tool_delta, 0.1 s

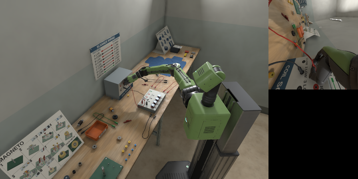R -99 913 1278, -72 66 21, -52 -31 -80, 1, tips 18 35 106, 19 57 108, 6 45 63, -10 42 56. Base. Camera 1059, -1 61 79, 100 1 0

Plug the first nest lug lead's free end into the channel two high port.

R498500502501498501499t502518490i503482488m500500500r500500500 B500500500
